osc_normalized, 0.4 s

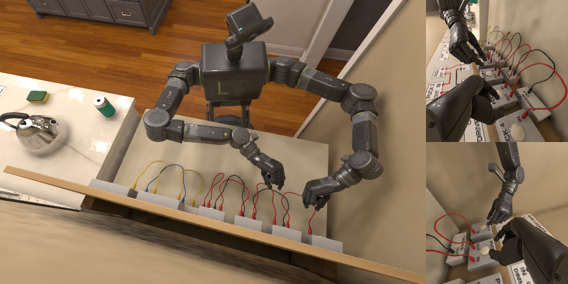R 564 126 240, 77 16 -62, 23 83 50, 9, tips 15 30 125, 16 64 126, 6 44 74, -10 40 66, -21 39 60. L 638 251 233, 70 -13 -70, 26 96 9, 10, tips 15 -30 124, 15 -64 126, 6 -44 74, -10 -40 66, -22 -39 60. Base. Camera 723 -74 1013, -41 -3 -91, 2 100 -4

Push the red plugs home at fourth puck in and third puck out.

done
